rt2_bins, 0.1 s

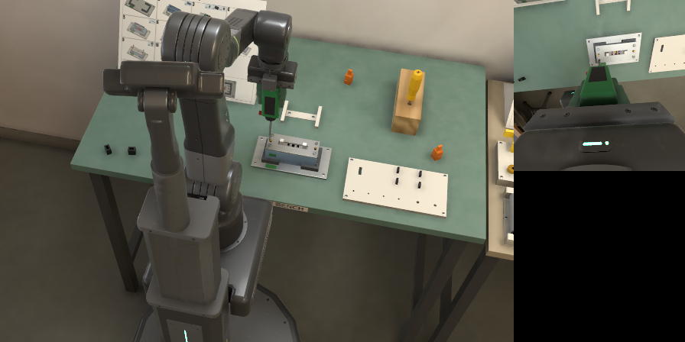R 329 -84 244, 0 -1 -100, -2 -100 1, 42. Base. Camera -758 -253 1432, 59 11 -80, 20 -98 2

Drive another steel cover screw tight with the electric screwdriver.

0 128 128 128 128 128 128 181 128 128 128
